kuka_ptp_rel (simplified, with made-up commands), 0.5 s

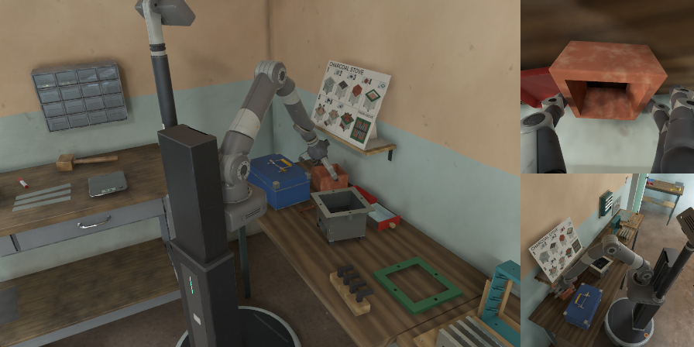R joints -13 41 0 101 -57 29 -11, 709 63 89, 39 -24 -89, 51 86 0, 133, tips 0 -80 177, 30 109 169, 0 76 179, -30 109 169. Torso joints 793. Base. Camera -662 -985 931, 59 67 -45, 73 -68 -5

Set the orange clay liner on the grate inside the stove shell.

PTP_REL {A1 -2.50, A2 -9.61, A3 -1.45, A4 10.40, A5 -5.83, A6 -2.91, A7 3.52}
GRIP(118.5)
SET_thumb({thumb_x 0.0, thumb_y -1.0, thumb_z -0.1})
SET_index({index_x 0.0, index_y -6.9, index_z 4.3})
SET_ring({ring_x 0.0, ring_y -8.1, ring_z 4.3})
